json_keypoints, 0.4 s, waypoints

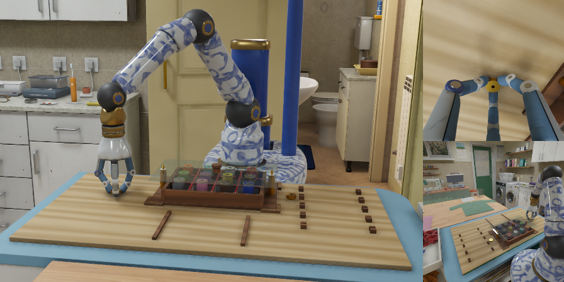R 436 -299 26, 0 1 -100, 20 98 1, 20, tips 0 -18 145, 15 8 146, -16 9 146. Base. Camera 1688 158 501, -96 -15 -25, -16 99 1
{"arm": {"points": [435.9, -299.8, 145.8, 431.6, -318.5, 25.7, 439.7, -279.7, 25.9], "thumb": [0.0, -18.2, 145.3], "index": [15.0, 8.1, 145.7], "middle": [-16.0, 8.8, 145.7]}, "base": [0.0, 0.0, 0.000]}

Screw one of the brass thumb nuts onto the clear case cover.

{"arm": {"points": [435.1, -296.9, 175.9, 431.7, -308.5, 55.9, 436.9, -284.0, 56.0], "thumb": [0.0, -4.6, 139.4], "index": [-2.6, -1.5, 135.1], "middle": [1.5, -0.8, 135.6]}, "base": [-0.1, 0.0, 0.000]}
